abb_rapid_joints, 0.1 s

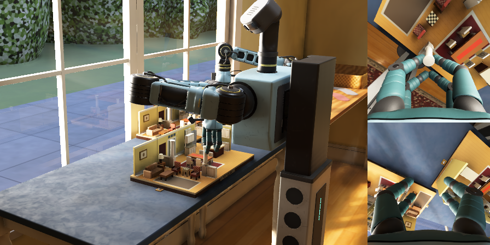R joints 86 81 -70 115 -84 104 94, 401 -361 200, 0 0 -100, -50 86 0, 57, tips 19 -36 131, 19 37 131, -19 36 131, -19 -36 131. L joints 96 19 -96 133 -89 84 66, 246 11 107, 1 2 -100, 67 -74 -1, 9, tips 18 13 130, 19 -13 131, -19 -6 128, -19 6 128. Torso joints 644. Base. Camera -562 1486 671, 51 -82 -27, -84 -54 1
T_ROB_R: MoveAbsJ [85.8,81.0,-70.2,114.7,-84.0,104.1,94.2], vmax, fine, tool0;
T_ROB_R: g_MoveTo 56.6;
T_ROB_R: Set_thumb [18.6,-36.3,131.2];
T_ROB_R: Set_index [18.6,36.5,131.0];
T_ROB_R: Set_middle [-18.6,36.3,130.8];
T_ROB_R: Set_ring [-18.6,-36.1,130.9];
T_ROB_L: MoveAbsJ [96.5,18.7,-96.3,132.9,-88.6,83.9,65.9], vmax, fine, tool0;
T_ROB_L: g_MoveTo 9.4;
T_ROB_L: Set_thumb [18.2,12.7,130.2];
T_ROB_L: Set_index [18.6,-12.9,130.7];
T_ROB_L: Set_middle [-18.6,-5.9,128.0];
T_ROB_L: Set_ring [-18.6,5.8,128.1];
Set_torso [644.2];
Set_base [0.0,0.0,0.0];

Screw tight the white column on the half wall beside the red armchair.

T_ROB_R: g_MoveTo 56.9;
T_ROB_R: Set_thumb [18.6,-36.2,131.1];
T_ROB_R: Set_index [18.6,36.2,131.4];
T_ROB_R: Set_middle [-18.6,36.7,130.9];
T_ROB_R: Set_ring [-18.6,-36.4,131.0];
T_ROB_L: MoveAbsJ [96.2,21.5,-96.1,136.2,-89.6,84.0,29.1], vmax, fine, tool0;
T_ROB_L: g_MoveTo 0.0;
T_ROB_L: Set_thumb [18.4,3.9,127.0];
T_ROB_L: Set_index [18.6,3.2,123.8];
T_ROB_L: Set_middle [-18.6,1.5,124.8];
T_ROB_L: Set_ring [-18.6,-1.8,124.0];
